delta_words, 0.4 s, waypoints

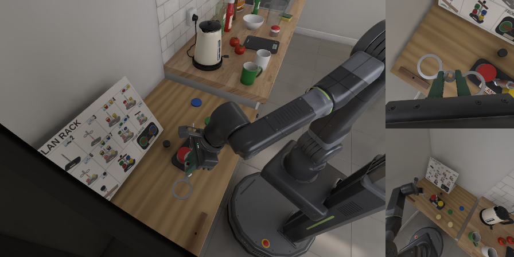R -4 562 297, -44 90 -7, -16 0 99, 21. Camera 757, 1 78 62, 100 -2 0

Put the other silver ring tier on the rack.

R right 19 up 91 away 109 cw 13 close 21
